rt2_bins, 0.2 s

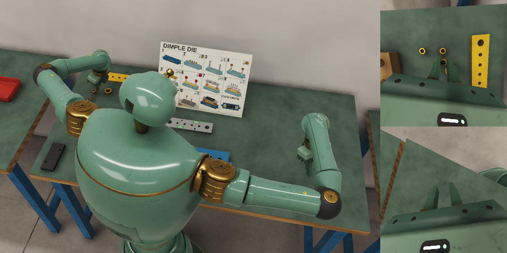R 373 -492 194, -20 -28 -94, -82 57 0, 27. L 438 563 68, 0 34 -94, 100 0 0, 17. Base. Camera -445 -415 1352, 54 28 -79, 47 -88 0

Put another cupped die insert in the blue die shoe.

0 128 128 128 128 128 128 193 122 91 130 128 128 141 255 128 128 128
